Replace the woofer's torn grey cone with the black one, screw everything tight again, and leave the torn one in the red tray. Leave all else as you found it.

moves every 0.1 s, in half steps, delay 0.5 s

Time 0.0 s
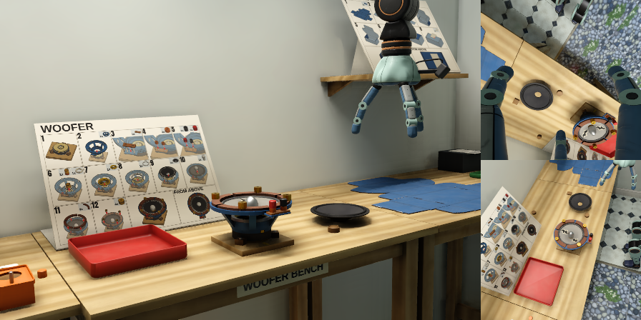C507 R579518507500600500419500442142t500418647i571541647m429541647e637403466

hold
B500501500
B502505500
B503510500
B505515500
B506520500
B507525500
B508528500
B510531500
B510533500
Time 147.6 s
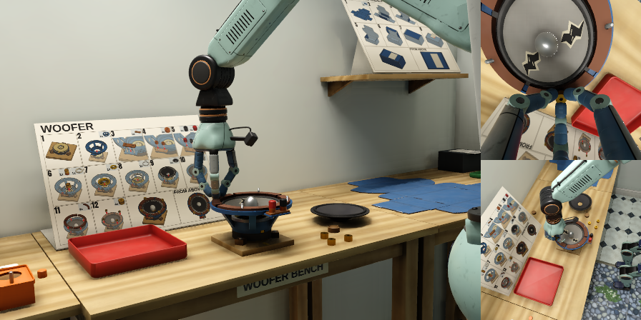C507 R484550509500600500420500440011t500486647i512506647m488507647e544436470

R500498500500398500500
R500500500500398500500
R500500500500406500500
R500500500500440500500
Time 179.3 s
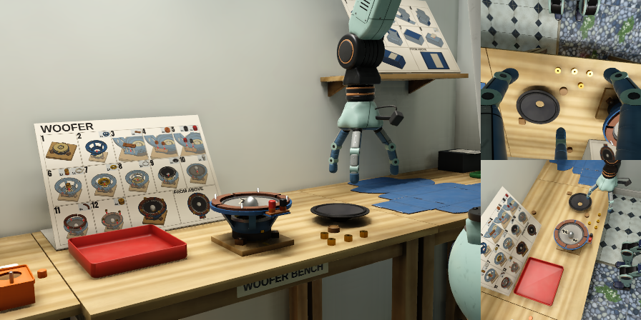C507 R561541510501600500400501496129t500428647i563536647m437536647e584408462

R461500491499598503500t500508500i490494500m509494500
R461500491501596502500t500508500i490494498m510494499
R461500491500596500500t500508500i490494494m510494496
R461500491498598501500t500508500i489494490m510494492
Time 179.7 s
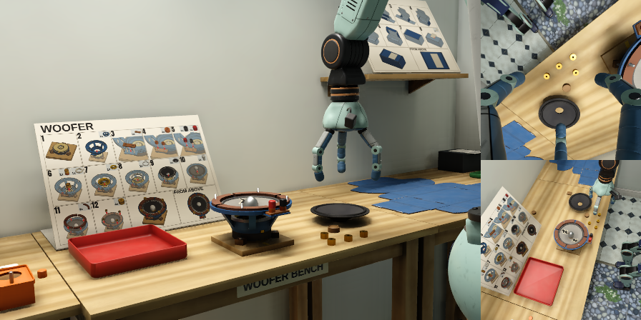C507 R552541507501600500424500565109t500435647i553531647m447531647e580408462

R460500489499598503500t500508500i489494488m512493487
R462500488501598502500t500511494i490495491m510494489
R460500489501598502500t500512491i495497495m509495493
R461502491500598500500t500512489m503499498
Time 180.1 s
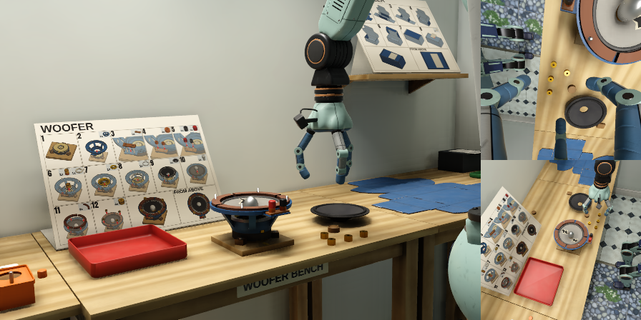C507 R543541505500600500488500599085t500444647i541523646m457524647e577409461

R461504491500598500500t500513491i497498500m503499500
R461504491501598502500
R464508492501596502500t500503500i498499499m503498499
R469512491499590503500t500497503i495497497m506496497
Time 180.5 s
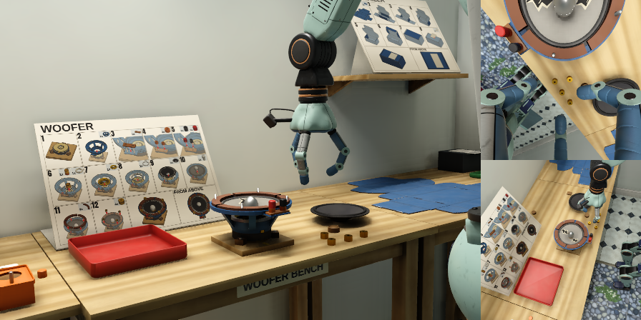C507 R535541503500600500559500581056t500455646i527516634m472516635e573410461

R481510496498558501500t500497500i499500500m500499500
Rt500501498i501501501m499501501
R499500498500502500500t500503497
Rt500504498
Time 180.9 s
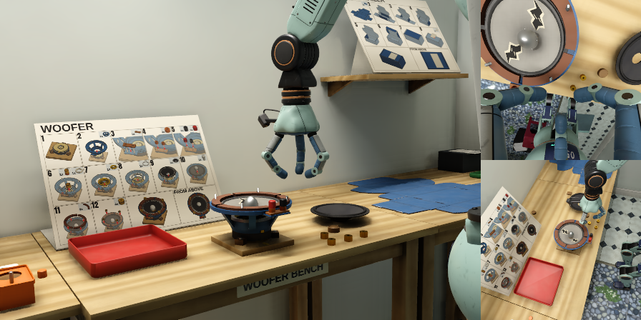C507 R526541500501600500598499519040t500471634i524514633m476514633e569412461

hold
R501506502
R502532503
R502558503
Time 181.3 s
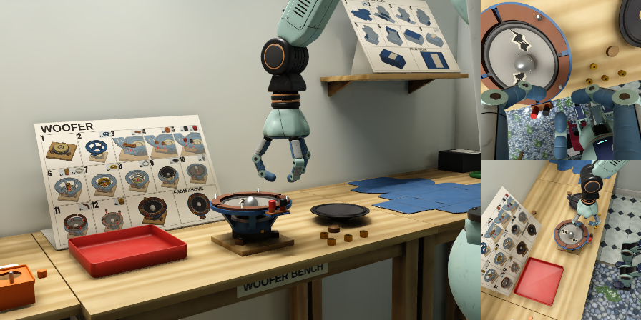C507 R521543499500600500597500476037t500469634i522513632m479512632e566414462

R501556502
R500540500
R502518499
hold
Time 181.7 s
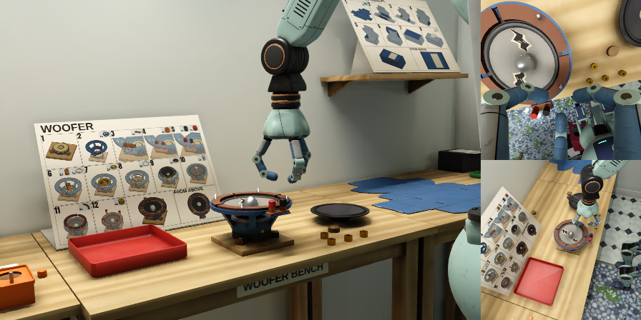C507 R522544499500600500597500476037t500473632i523513633m478513633e566414462

R500500500
hold
Rt500505500i496497500m504497500
hold
